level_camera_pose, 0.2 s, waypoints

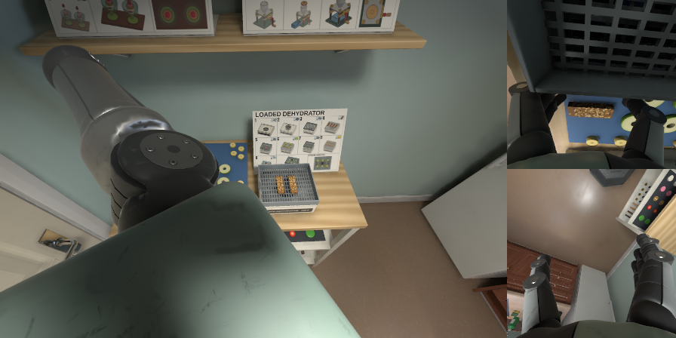R 515 323 -73, 0 100 0, -53 0 85, 126, tips 0 -75 145, 23 74 147, 0 74 147, -23 74 147. L -226 758 413, 1 100 0, -3 0 100, 83, tips 0 52 145, 23 -48 146, 0 -49 146, -23 -49 147. Base. Head 58 52. Camera 782, 0 79 61, 100 0 0
R629581232500600500447500585126t500500500i500500500m500500500r500500500 L444689353501600500497500600083t500500500i500500500m500500500r500500500 B500500500 E500500

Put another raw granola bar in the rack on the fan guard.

L444687354501600500497500600067t500495500i500503500m500504500r500503500
